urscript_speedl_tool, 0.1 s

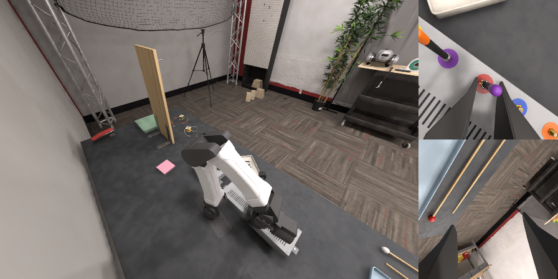R 600 479 -34, 59 67 45, -15 -46 87, 75. L 211 592 315, 21 84 50, 92 0 -38, 24. Camera 656, 0 64 77, 100 0 0

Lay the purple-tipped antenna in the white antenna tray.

speedl(in_tool([0.000, 0.000, 0.000, 0.00, 0.00, 0.00]), a=5) # right
rq_move(0) # right
speedl(in_tool([0.001, -0.013, 0.006, 0.00, 0.02, 0.09]), a=5) # left
rq_move(175) # left
